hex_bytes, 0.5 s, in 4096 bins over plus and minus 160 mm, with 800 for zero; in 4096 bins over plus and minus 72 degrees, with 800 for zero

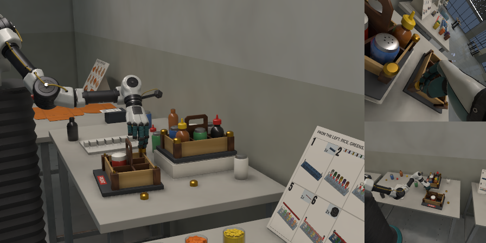R -159 480 1734, -4 100 -4, 31 -3 -95, 2, tips 15 38 124, 24 55 126, 6 56 125, -10 41 66, -22 39 60. Base. Camera 1431, -1 23 97, 100 2 0

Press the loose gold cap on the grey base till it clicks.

8118106FC7FD7FC7F86AC7FD66C7EC7FE9547F68059507F7800800800800800800800800800
